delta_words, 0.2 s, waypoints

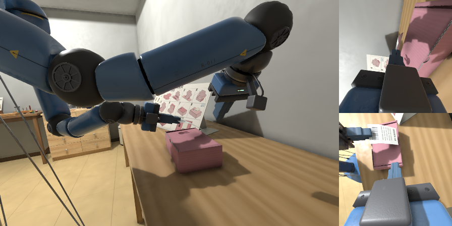R 132 86 417, -16 76 63, 97 0 24, 0. L 16 125 540, 94 25 24, -24 97 -5, 0. Base. Camera 264, -1 18 98, 100 7 0

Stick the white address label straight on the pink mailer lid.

R right 0 L right 8 down 3 near 25 tipaway 0 close 1
